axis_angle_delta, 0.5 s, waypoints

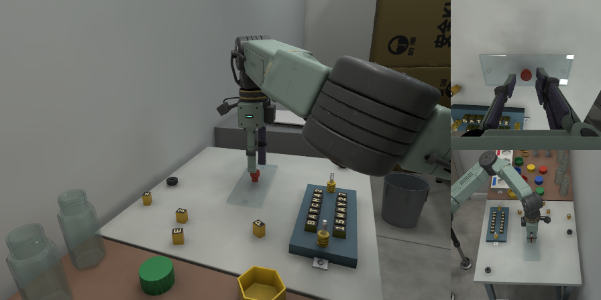R 676 79 63, 0 0 -100, 36 -93 0, 38. Base. Camera 319 585 332, 62 -70 -36, -76 -65 -5

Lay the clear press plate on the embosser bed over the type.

position: -0.2 -0.1 -2.0; gripper: 1.8
base: 0.1 0.0 0.0
